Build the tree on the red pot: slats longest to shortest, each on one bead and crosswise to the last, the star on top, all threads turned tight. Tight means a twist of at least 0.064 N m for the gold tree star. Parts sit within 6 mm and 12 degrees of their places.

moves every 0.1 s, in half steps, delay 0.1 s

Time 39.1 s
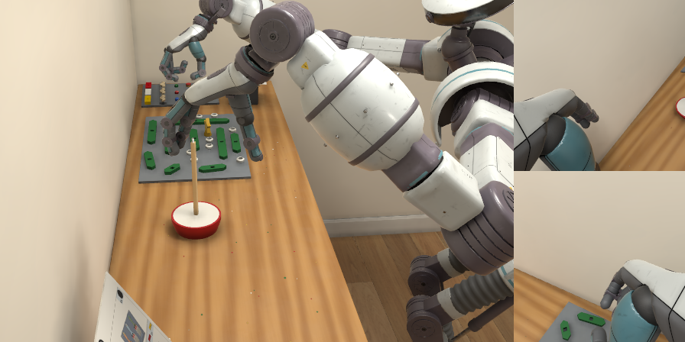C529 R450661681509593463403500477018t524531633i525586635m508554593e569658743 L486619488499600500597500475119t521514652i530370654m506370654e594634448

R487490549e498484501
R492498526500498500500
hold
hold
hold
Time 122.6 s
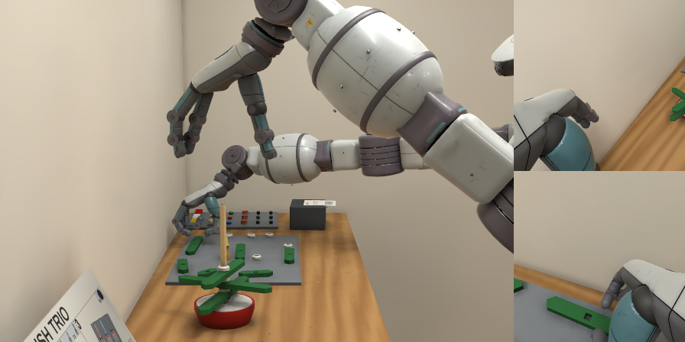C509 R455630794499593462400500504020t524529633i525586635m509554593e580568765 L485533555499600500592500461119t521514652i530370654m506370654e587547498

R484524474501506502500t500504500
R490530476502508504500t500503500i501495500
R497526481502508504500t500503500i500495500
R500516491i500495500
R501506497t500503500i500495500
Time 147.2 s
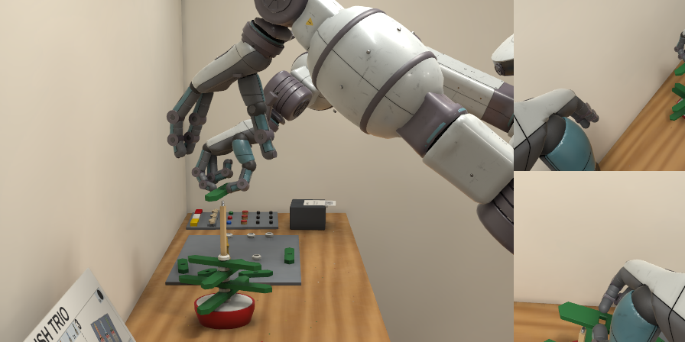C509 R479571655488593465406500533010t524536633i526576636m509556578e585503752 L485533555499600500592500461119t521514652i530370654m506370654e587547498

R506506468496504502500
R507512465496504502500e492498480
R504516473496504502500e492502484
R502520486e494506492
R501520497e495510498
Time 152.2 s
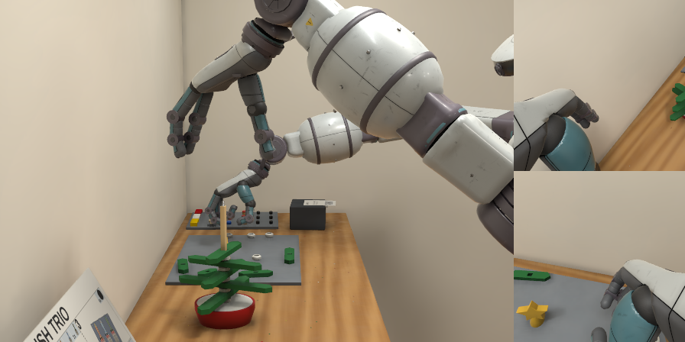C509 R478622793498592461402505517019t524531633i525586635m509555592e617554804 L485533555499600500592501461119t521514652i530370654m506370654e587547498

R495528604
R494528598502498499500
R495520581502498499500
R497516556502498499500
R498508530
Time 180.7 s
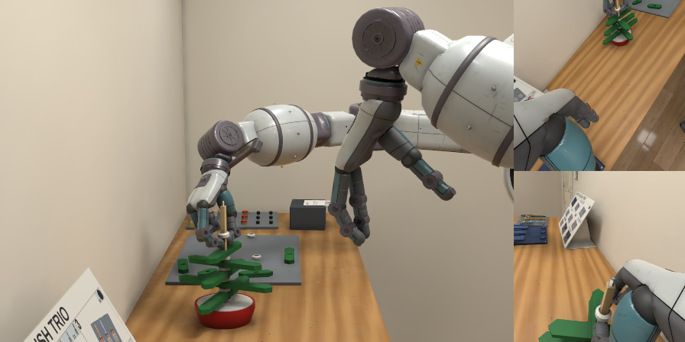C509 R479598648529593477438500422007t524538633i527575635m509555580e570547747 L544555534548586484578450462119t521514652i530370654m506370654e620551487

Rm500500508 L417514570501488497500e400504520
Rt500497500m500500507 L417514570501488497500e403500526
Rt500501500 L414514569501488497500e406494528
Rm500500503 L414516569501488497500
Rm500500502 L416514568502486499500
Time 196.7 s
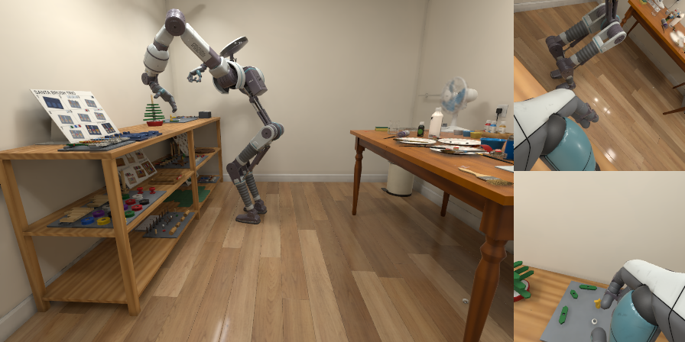C516 R351460901494593463401500515019t524530633i525585635m509554592e484436961 L349505693521550416436442450119t521514652i530370654m506370654e382391678

B500517521
B500520524
B500522527
B500524529
B500526532
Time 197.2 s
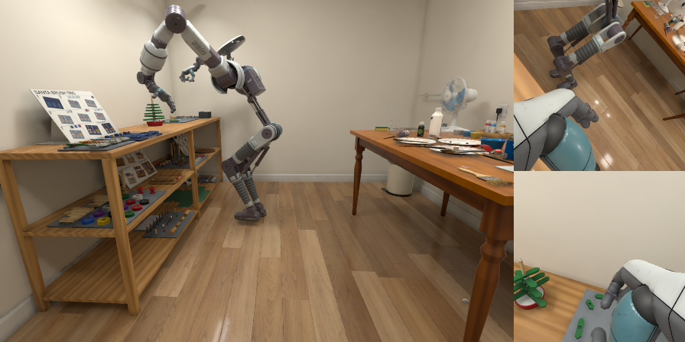C516 R338460881497593463400500507019t524530633i525585635m509554592e466436951 L353505673528550418440442444119t521514652i530370654m506370654e387391660

B500529534
B499530537
B499532539
B499534541
B499535543
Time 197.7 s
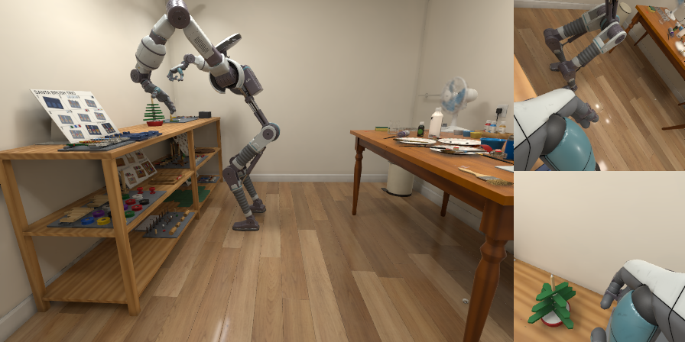C516 R320460842503593463400500492019t524530633i525585635m509554592e433436927 L366505638540550423449442436119t521514652i530370654m506370654e403391628

B499536545
B499537546
B499539547
B499539548
B499540548
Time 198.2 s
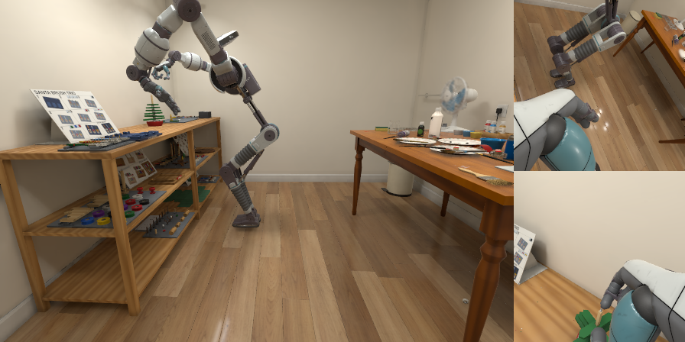C516 R306460793509593464403500475019t524530633i525585635m509554592e402436897 L386505601552550431461442428119t521514652i530370654m506370654e425391597

B499540549
B499540549
B499540549
B499540549
B499540549
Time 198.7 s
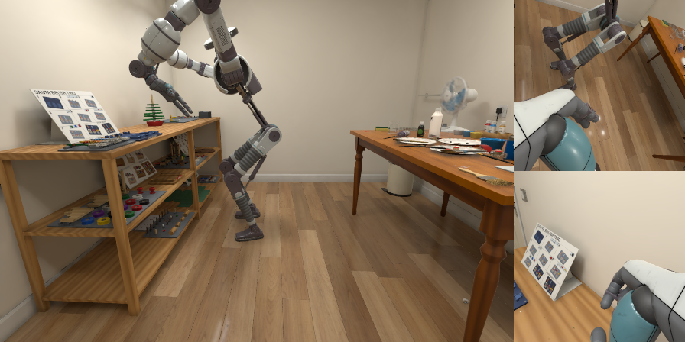C516 R301460745515593466409500460019t524530633i525585635m509554592e381436867 L412505568563550441473442423119t521514652i530370654m506370654e448391573

B499540548
B499539547
B499537546
B499536545
B500535543
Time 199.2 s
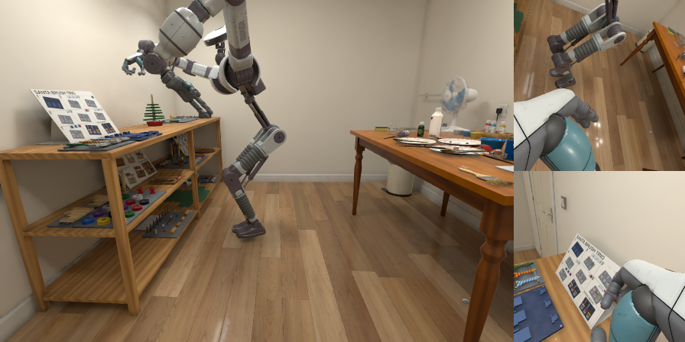C516 R305460692521593469417500444019t524530633i525585635m509554592e362436827 L445505538573550453487442419119t521514652i530370654m506370654e480391550

B500534541
B499532539
B499531537
B500529535
B500527533
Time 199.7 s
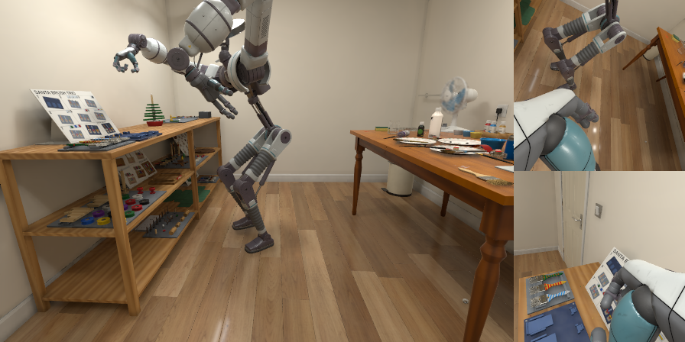C516 R315460649526593473427500432019t524530633i525585635m509554592e351436791 L477505518579550464500442418119t521514652i530370654m506370654e510391535

B500524530
B500522527
B500520524
B500518522
B500515518
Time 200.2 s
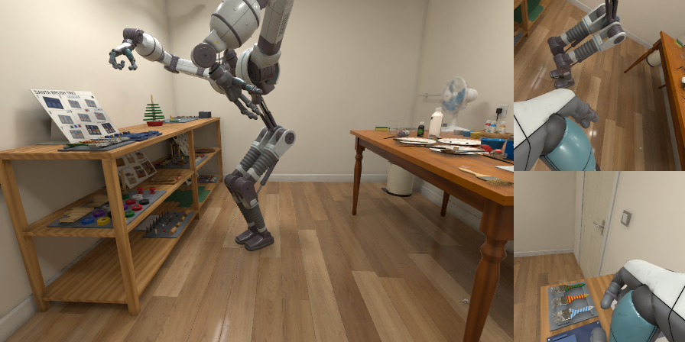C516 R326460619528593476435500424019t524530633i525585635m509554592e347436764 L502505507582550473509442419119t521514652i530370654m506370654e532391527

B500512515
B500509512
B500507509
B500504505
hold
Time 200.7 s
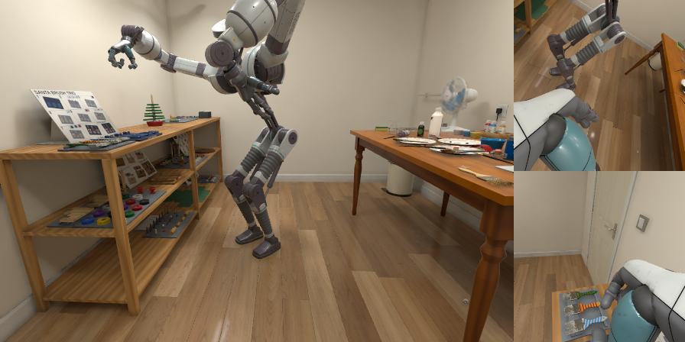C516 R333460605529593477439500421019t524530633i525585635m509554592e345436750 L514505502584550478513442419119t521514652i530370654m506370654e544391524

hold
hold
hold
L502504499
L503508496
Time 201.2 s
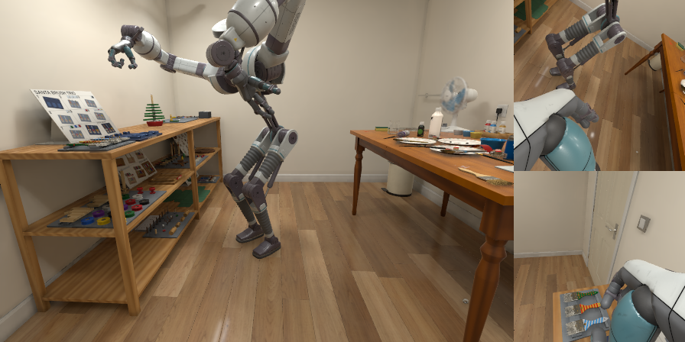C516 R333460605530593477439500421019t524530633i525585635m509554592e345436750 L515505502584550478513442419119t521514652i530370654m506370654e544391524

L504512495497500499500e505510493
L504514495e509516491
L505520497497500499500e510520490
L506524494495500498500e511524487
L508528493495500498500e512526484
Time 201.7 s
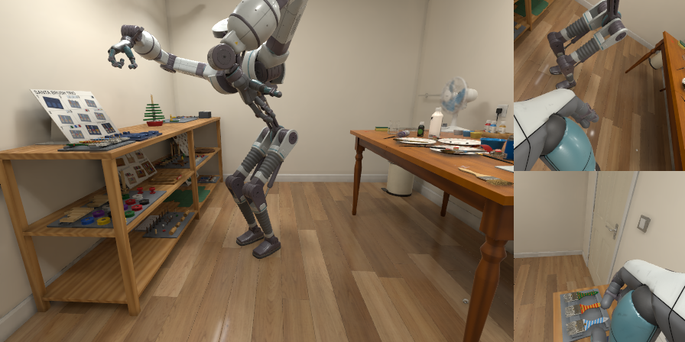C516 R333460605530593477439500421019t524530633i525585635m509554592e345437750 L516508501584549477513441420119t521514652i530370654m506370654e546394522

L510534492493500499500e514530483
L511540491493500499500e517536481
L511542491493500499500e519540480
L511546491490498499500e521544479
L510552494488498500500e523548480
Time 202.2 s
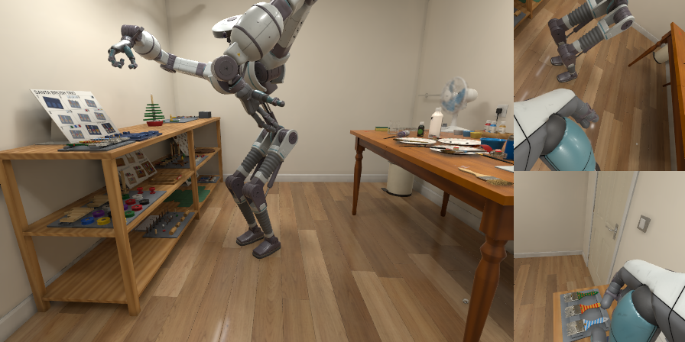C516 R333460604530593477439500421019t524530633i525585635m509554592e345436750 L519518499585546475512436424119t521514652i530370654m506370654e549403517

L512556493489498501500e523552480
L513558495489498501500e526556481
L513562495488498502500e529560482
L514568497485498502500e532564484
L513570499483496503500e533568486
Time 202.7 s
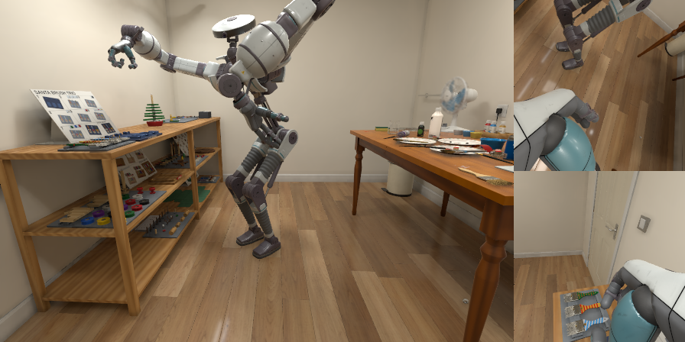C516 R333460604530593477439500421019t524530633i525585635m509554592e345436750 L522533497586543472514428432119t521514652i530370654m506370654e556417511

L514572501484496504500e535570490
L514574504485496506500e537572493
L516578507485494506500e539578497
L514580508483492507500e541580500
L513582511482492508500e541582504
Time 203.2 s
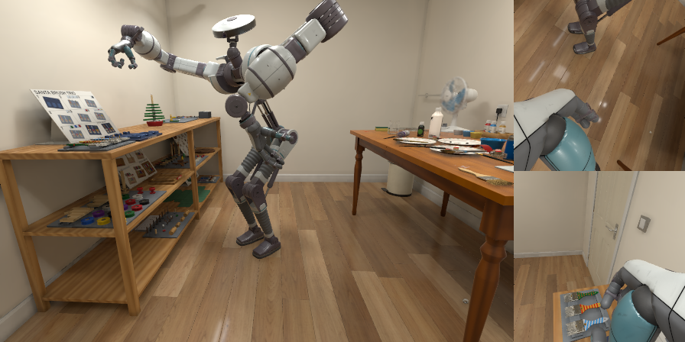C516 R333460604530593477439500421019t524530633i525585635m509554592e345436750 L526553497586542471520419444119t521514652i530370654m506370654e565437508

L512582514480490509500e542582509
L515584519480490509500e544584514
L513582520481488511500e545580519
L514584524479486512500e544580526
L512582525479486512500e543578529
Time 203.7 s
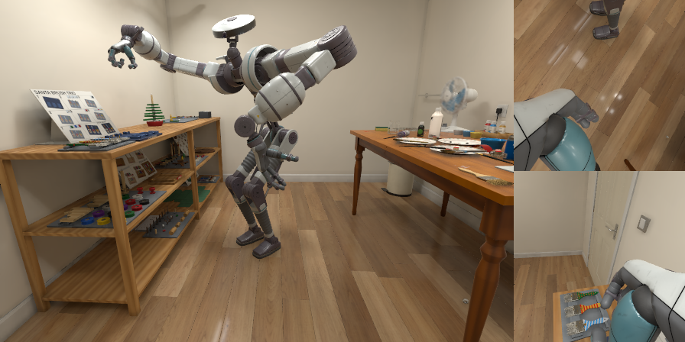C516 R333460604530593477439500421019t524530633i525585635m509554592e345436750 L530575501586543473531413462119t521514652i530370654m506370654e576460511

L514582529479486512500e544576533
L513580532477484513500e542574538
L514576533478482514500e543570545
L515574535478480514500e541568548
L516570537477480513500e542568555
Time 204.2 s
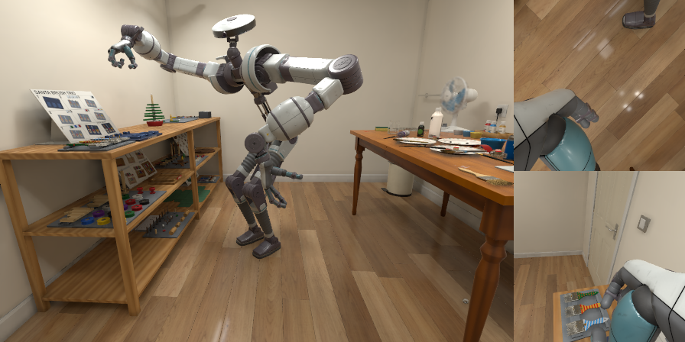C516 R333460604530593477439500421019t524530633i525585635m509554592e345436750 L534597509586547478545412487119t521514652i530370654m506370654e589482522

L516566537477480513500e543566561
L517564539478478514500e541564566
L520560539477476513500e542560571
L521554541477476513500e541554573
L521550541477478513500e539550579
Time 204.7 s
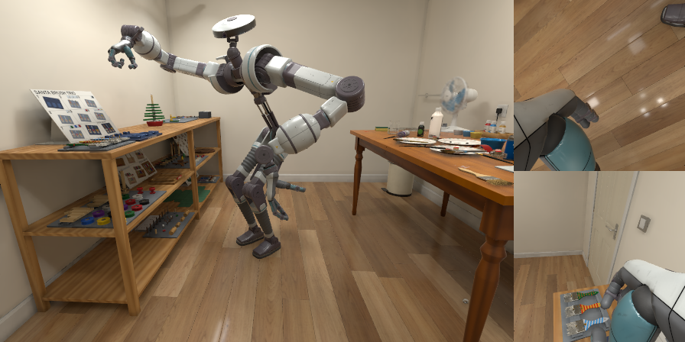C516 R333460604530593477439500421019t524530633i525585635m509554592e345436750 L539616520584553487555418518119t521514652i530370654m506370654e602503542

L522546540477478513500e538544582
L524542539476476511500e535542584
L525538541478476510500e530540584
L525534541478478510500e529534585
L526530538478478510500e527528586
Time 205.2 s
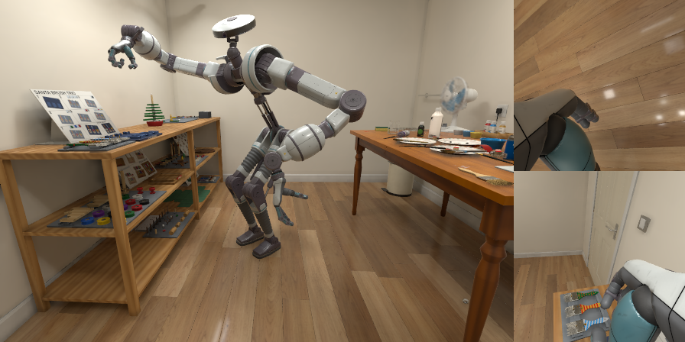C516 R333460604530593477439500421019t524530633i525585635m509554592e345436750 L545628531580560495555431547119t521514652i530370654m506370654e611515565

L526526538480478509500e524524585
L528522537479480507500e521522582
L527518536479480507500e518518582
L526516534481480506500e515516581
L525512532482482505500e513512577
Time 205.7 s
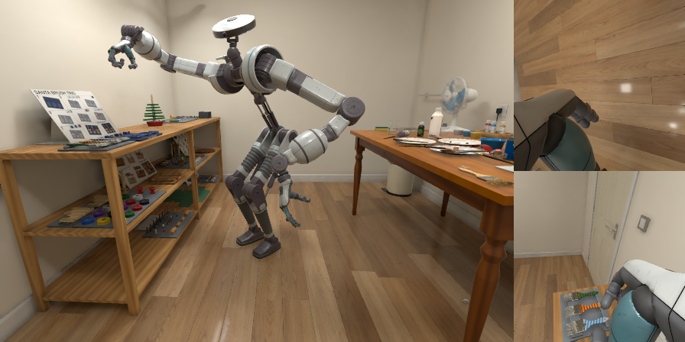C516 R333460604530593477439500421019t524530633i525585635m509554592e345437750 L552634540576565499549445568119t521514652i530370654m506370654e616519583

L527510533482484505500
L526506531482484505500
L525504529483484503500
L524504526483486503500
L523502524486488503500
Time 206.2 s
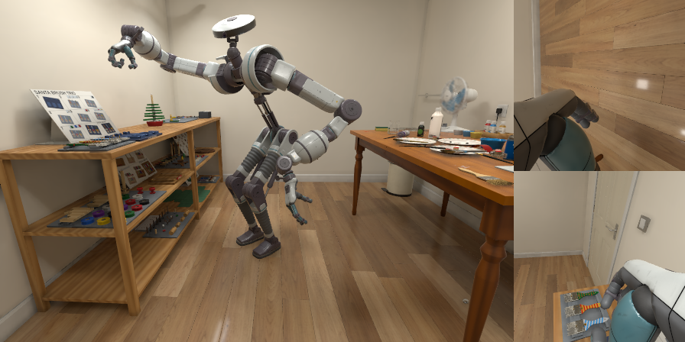C516 R333460605530593477439500421019t524530633i525585635m509554592e345436750 L559636548572569501538459583119t521514652i530370654m506370654e619522602

L522500522488488502500
L519500522488488502500
L518500520489490501500
L517498518489492501500
L515496515491494500500
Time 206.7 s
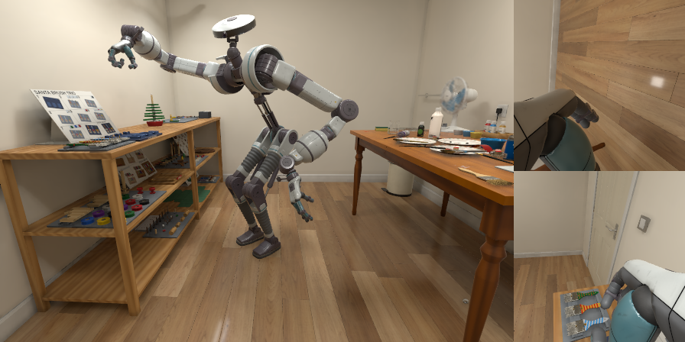C516 R333460604530593477439500421019t524530633i525585635m509554592e345436750 L564637554570571501529470591119t521514652i530370654m506370654e620521616

L512498514493494499500
L510498510493494499500e497502531
L509498509494496501500e497500527
L506498506e498498517
L504500503497498499500e500500512
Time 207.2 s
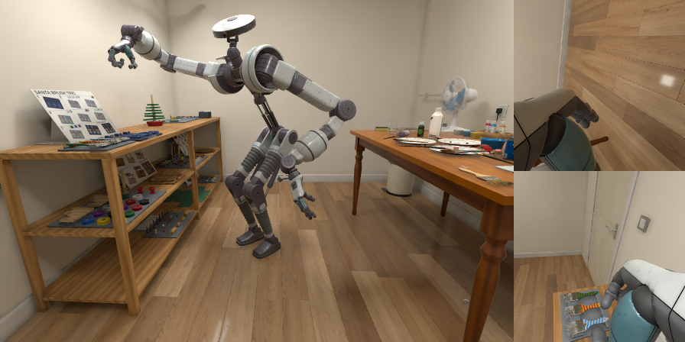C516 R333460604530593477439500421019t524530633i525585635m509554592e345436750 L568636557569572499524478594119t521514652i530370654m506370654e620521625

hold
L500500500500500500500
hold
hold
hold
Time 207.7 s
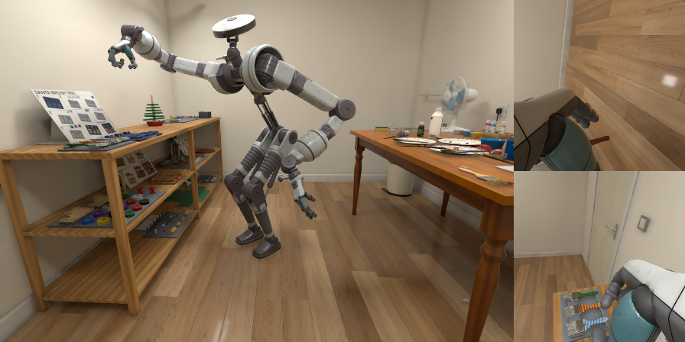C516 R333460604530593477439500421019t524530633i525585635m509554592e345436750 L568636557570572499524478595119t521514652i530370654m506370654e619521625

B501501503
B504505510
B508509520
B513514530
B517518540
B520522549
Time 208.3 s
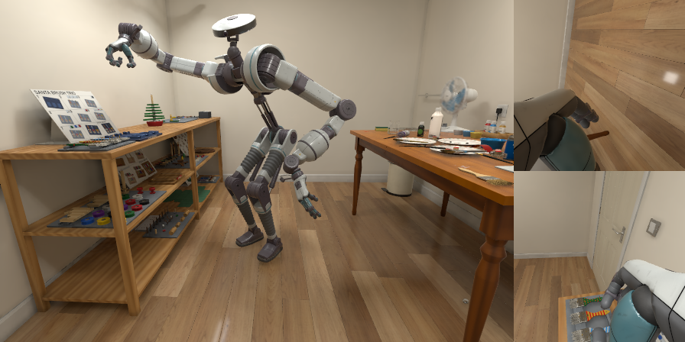C516 R337460592531593478443500418019t524530633i525585635m509554592e341436737 L574635557569572503519478596119t521514652i530370654m506370654e621521627

L500502500 B523526556
B525529563
B527532569
B529534574
B531536578
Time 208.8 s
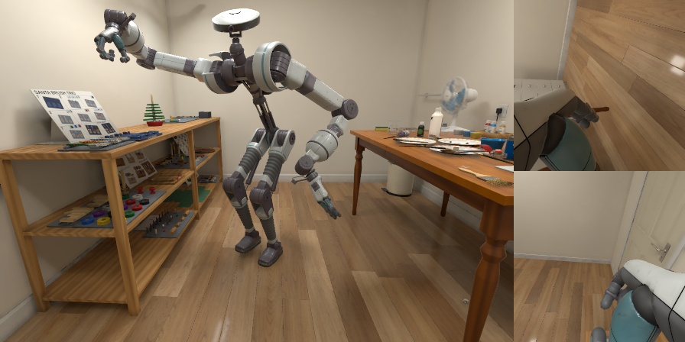C516 R360460532535593487465500406019t524530633i525585635m509554592e329436667 L599636557567572520495478597119t521514652i530370654m506370654e628521638

B531537580
B531538581
B532538581
B531537580
B530535577
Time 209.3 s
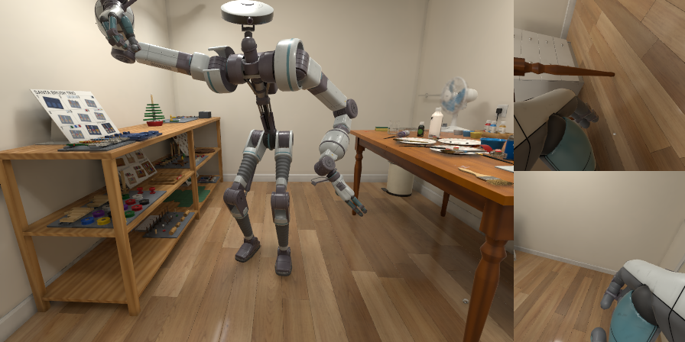C516 R403460476537593497492500400019t524530633i525585635m509554592e334436605 L625636564559572537469478592119t521514652i530370654m506370654e632521649

B528533572
B527531567
B524528560
B521524553
B518520545
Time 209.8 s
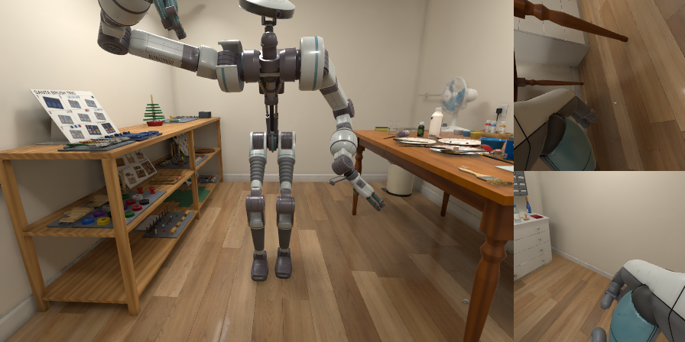C516 R457461435536593507518500402019t524530633i525585635m509554592e357436541 L649636578547572551446478581119t521514652i530370654m506370654e633521662

B515516537
B511512527
B507507516
B503503507
hold
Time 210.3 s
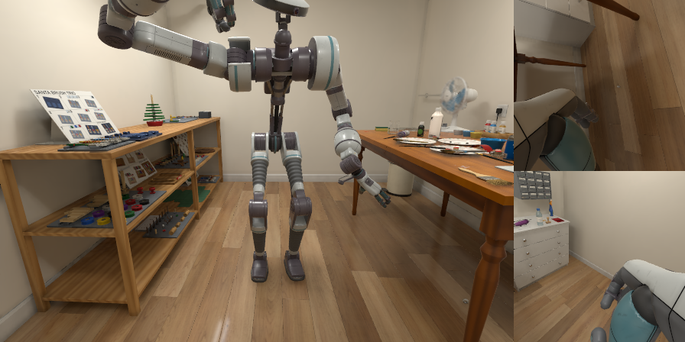C516 R486461420535593512530500405019t524530633i525585635m509554592e373436514 L658636586540572556436478574119t521514652i530370654m506370654e632521667

hold
hold
hold
hold
hold
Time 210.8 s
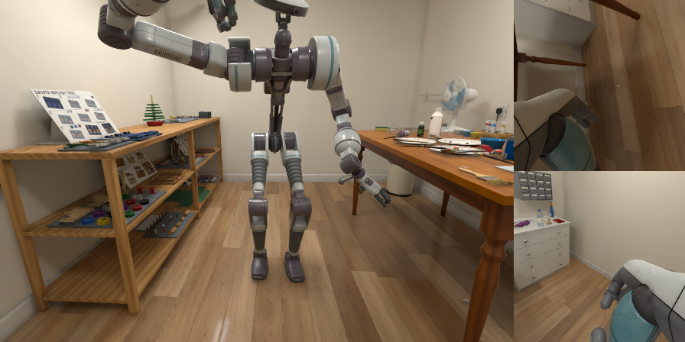C516 R486460421536593511530500405019t524530633i525585635m509554592e373436514 L658636587540572557436478574119t521514652i530370654m506370654e632521668

hold
hold
R500504500e500512496 L500504500e490506503
R502512499e500532491 L501510502e474516507
R499522498e499548487 L499518503e465526510
R499528498e499554487 L498524501e464532509
